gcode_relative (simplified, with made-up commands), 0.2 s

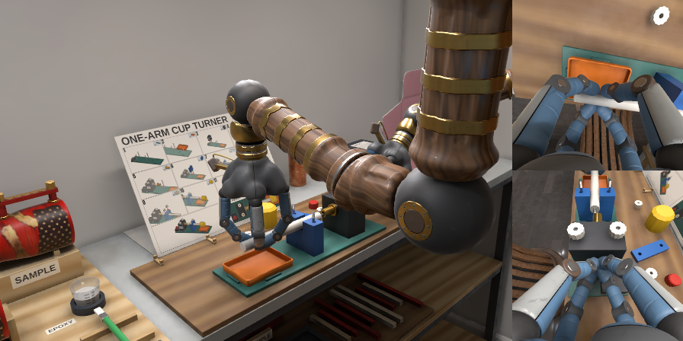R 507 -134 80, 4 82 -58, 69 -44 -58, 0, tips 0 -7 180, 10 1 180, 0 10 180, -10 1 180. L 513 174 85, 0 -1 -100, 81 -58 1, 17, tips 0 20 173, 17 8 173, -2 -17 173, -16 -9 172. Base. Camera -145 686 515, 74 -59 -32, -63 -77 -5

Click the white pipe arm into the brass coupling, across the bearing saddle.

T1 M100 (thumb) 0.0 10.7 -14.0
T1 M100 (index) -12.4 0.4 -21.7
T1 M100 (middle) -0.2 -12.5 -21.1
T1 M100 (ring) 12.3 0.2 -20.3
T2 G91 G1 X-1.7 Y-0.6 Z-0.7 A-0.2 B0.5 C1.1 S2.2
T2 M100 (thumb) 0.0 0.0 -1.0
